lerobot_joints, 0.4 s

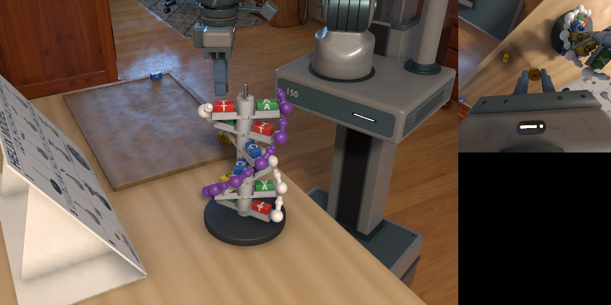R joints -29 18 -36 114 13 52 -141, 489 -11 203, 0 0 -100, 80 60 0, 25. Torso joints 489. Camera 1116 574 598, -63 -57 -54, -67 75 -1
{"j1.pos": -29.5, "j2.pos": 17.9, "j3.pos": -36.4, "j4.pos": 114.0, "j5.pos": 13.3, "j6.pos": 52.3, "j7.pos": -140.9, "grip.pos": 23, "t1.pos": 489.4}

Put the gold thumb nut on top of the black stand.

{"j1.pos": -30.6, "j2.pos": 18.3, "j3.pos": -29.7, "j4.pos": 98.5, "j5.pos": 9.8, "j6.pos": 66.3, "j7.pos": -151.2, "grip.pos": 0, "t1.pos": 489.4}
